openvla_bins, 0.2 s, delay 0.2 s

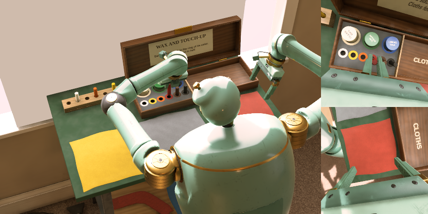R 398 -81 1935, -31 74 60, -34 -68 65, 110. L 35 -92 2009, -13 35 93, 94 -25 23, 14. Base. Camera 2272, -2 -70 -72

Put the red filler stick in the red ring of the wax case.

128 128 128 128 128 128 255 128 128 128 128 128 128 18 128 128 128
